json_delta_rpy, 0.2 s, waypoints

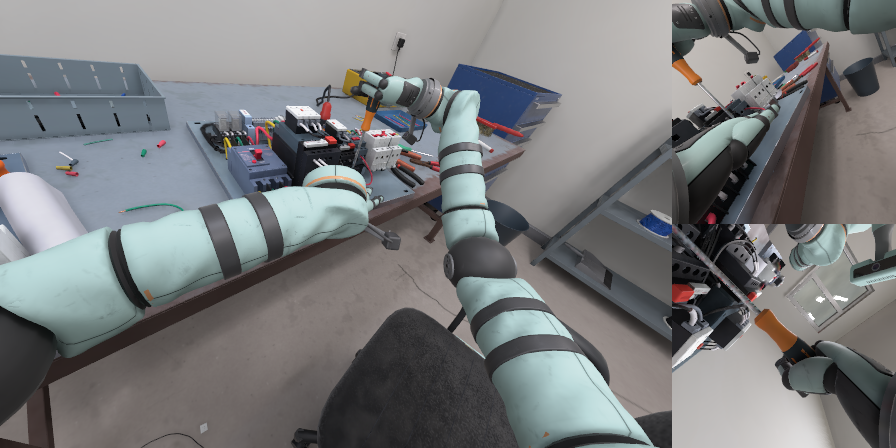R 771 -301 229, 84 54 6, -55 82 16, 0, tips 31 65 77, 15 33 53, 5 34 54. L 621 -300 7, 10 -32 -94, -76 58 -28, 25, tips 47 -87 63, 22 -121 81, 3 -129 86. Base. Head -28 15. Camera 346 -46 316, 61 -45 -65, -41 -88 24

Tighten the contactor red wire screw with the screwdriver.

{"right": {"position": {"x": 6.2, "y": -26.5, "z": -5.6}, "rotation": {"roll": -0.2, "pitch": 0.1, "yaw": -28.9}, "thumb": {"thumb_x": -1.8, "thumb_y": 4.1, "thumb_z": -4.4}, "index": {"index_x": 1.1, "index_y": 5.0, "index_z": -6.2}, "middle": {"middle_x": 0.7, "middle_y": 4.1, "middle_z": -4.5}}, "left": {"position": {"x": 0.5, "y": -0.3, "z": -0.4}, "rotation": {"roll": 0.3, "pitch": 0.2, "yaw": 0.1}, "thumb": {"thumb_x": 0.5, "thumb_y": -0.1, "thumb_z": -0.1}, "index": {"index_x": -0.1, "index_y": 0.1, "index_z": -0.4}, "middle": {"middle_x": 0.0, "middle_y": -0.1, "middle_z": -0.2}}, "base": {"forward": 0.0, "left": 0.1, "turn_left": 0.0}, "head": {"pan": 0.0, "tilt": 0.2}}
